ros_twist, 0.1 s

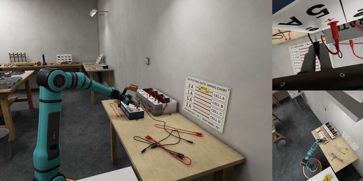R 772 182 116, 77 -47 -44, 52 85 0, 10. Camera 76 -890 619, 51 81 -28, 85 -53 1

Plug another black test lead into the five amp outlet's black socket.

twist: {linear: {x: -0.001, y: -0.001, z: -0.027}, angular: {x: 0.00, y: 0.00, z: 0.00}}
gripper: {position: 0.000}
